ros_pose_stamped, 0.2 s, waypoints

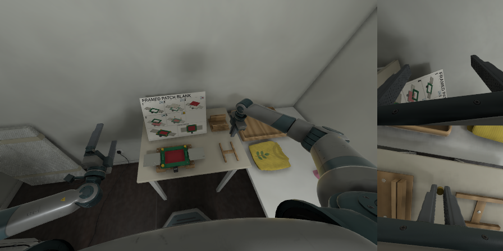R 606 -383 122, 0 0 -100, -100 -1 0, 15. L 532 325 351, 100 1 0, 0 0 100, 128. Base. Head -8 51. Camera 131 -10 858, 62 -9 -78, -14 -99 0
right_pose: {position: {x: 0.6063, y: -0.3830, z: 0.1224}, orientation: {x: 0.710, y: -0.704, z: 0.000, w: 0.001}}
right_gripper: {position: 0.0147}
left_pose: {position: {x: 0.5320, y: 0.3255, z: 0.3510}, orientation: {x: 0.497, y: 0.503, z: 0.502, w: 0.497}}
left_gripper: {position: 0.1280}
base: {forward: 0.0000, left: 0.0000, turn_left: 0.000}
head: {pan: -0.137, tilt: 0.885}

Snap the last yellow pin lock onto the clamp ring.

right_pose: {position: {x: 0.5741, y: -0.3149, z: 0.1586}, orientation: {x: 0.710, y: -0.704, z: -0.002, w: -0.002}}
right_gripper: {position: 0.0000}
left_pose: {position: {x: 0.5317, y: 0.3254, z: 0.3511}, orientation: {x: 0.503, y: 0.498, z: 0.500, w: 0.499}}
base: {forward: 0.0003, left: -0.0002, turn_left: 0.000}
